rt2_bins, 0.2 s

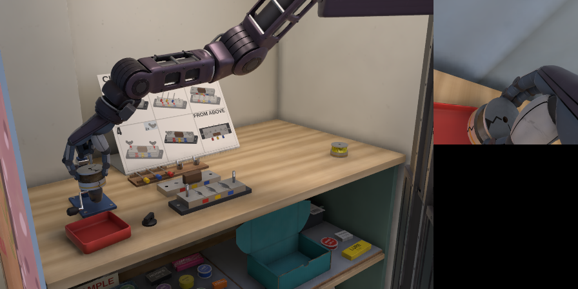R 546 23 135, 0 0 -100, 93 36 0, 37, tips 12 12 104, 20 62 105, 5 62 105, -8 34 48, -18 35 43. Base. Camera 127 683 422, 22 -93 -31, -97 -23 -3

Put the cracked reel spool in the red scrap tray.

0 124 134 106 128 128 131 184 128 128 128 128 128 128 128 128 128 128 129 127 128 129 127 128 128 128
